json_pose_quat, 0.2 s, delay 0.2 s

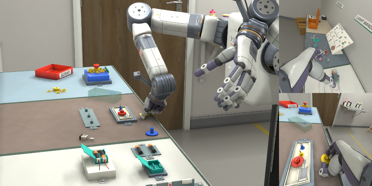R 386 -260 -3, 37 -23 -90, -50 -86 1, 19, tips 17 22 106, 17 68 108, 6 43 74, -10 41 66, -21 40 59. L 446 473 350, 77 -12 -63, 2 -98 21, 96, tips 15 12 123, 21 -106 124, 4 -106 125, -13 -107 122, -28 -104 102. Base. Camera 853 1369 652, -25 -92 -31, -96 26 1
{"right": {"position": [0.386, -0.260, -0.003], "rotation": [0.063, 0.941, -0.254, 0.216], "gripper": 0.019, "thumb": [0.017, 0.022, 0.106], "index": [0.017, 0.068, 0.108], "middle": [0.006, 0.043, 0.074], "ring": [-0.010, 0.041, 0.066], "little": [-0.021, 0.040, 0.059]}, "left": {"position": [0.446, 0.473, 0.350], "rotation": [0.093, 0.901, 0.053, 0.420], "gripper": 0.096, "thumb": [0.015, 0.012, 0.123], "index": [0.021, -0.106, 0.124], "middle": [0.004, -0.106, 0.125], "ring": [-0.013, -0.107, 0.122], "little": [-0.028, -0.104, 0.102]}, "base": [0.000, 0.000, 0.000]}

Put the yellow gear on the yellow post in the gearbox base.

{"right": {"position": [0.386, -0.260, 0.001], "gripper": 0.015, "thumb": [0.016, 0.024, 0.106], "index": [0.017, 0.064, 0.106], "middle": [0.006, 0.043, 0.069], "ring": [-0.010, 0.041, 0.061], "little": [-0.021, 0.040, 0.055]}}
